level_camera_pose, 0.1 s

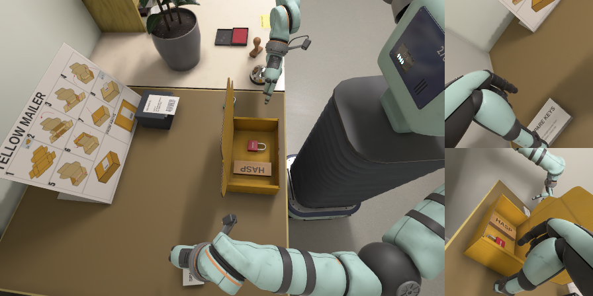R 110 548 451, -7 98 -19, -34 -21 -92, 40, tips 12 3 105, 12 75 105, 5 36 62. L -116 573 -8, 0 100 -7, 100 0 -5, 57, tips 12 8 104, 12 -86 105, 5 -37 63. Base. Camera 680, -6 90 44, 100 7 0
R527637363493598481466479408040t500500500i500500500m500500500 L471643248500600493600500495057t500500500i500500500m500500500 B500500500

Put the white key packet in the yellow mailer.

R527637363493598481466480408040t500501500 L469650243501600493600499506057t500500501
